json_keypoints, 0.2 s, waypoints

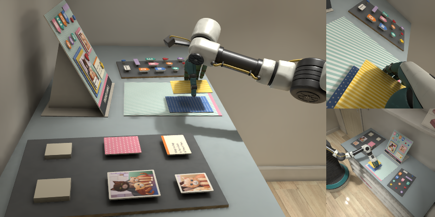R 421 -717 65, 0 0 -100, 0 -100 0, 96, tips 15 -18 120, 21 113 121, 4 110 123, -13 111 120, -28 102 104. Base. Camera 631 498 506, -9 -92 -39, -100 9 4
{"arm": {"points": [420.2, -717.8, 184.8, 420.7, -659.4, 65.0, 420.4, -775.4, 64.6], "thumb": [15.1, -18.0, 119.9], "index": [20.8, 112.6, 121.0], "middle": [4.3, 110.4, 123.1], "ring": [-12.6, 110.9, 119.6], "little": [-28.1, 102.0, 103.6]}, "base": [0.0, 0.0, 0.000]}

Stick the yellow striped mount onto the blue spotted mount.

{"arm": {"points": [424.5, -716.2, 144.8, 424.9, -657.7, 25.0, 424.6, -773.7, 24.6], "thumb": [13.2, -13.7, 121.0], "index": [20.5, 108.4, 122.7], "middle": [5.0, 107.7, 124.2], "ring": [-12.4, 107.9, 120.9], "little": [-28.3, 103.3, 102.7]}, "base": [0.1, 0.0, 0.000]}
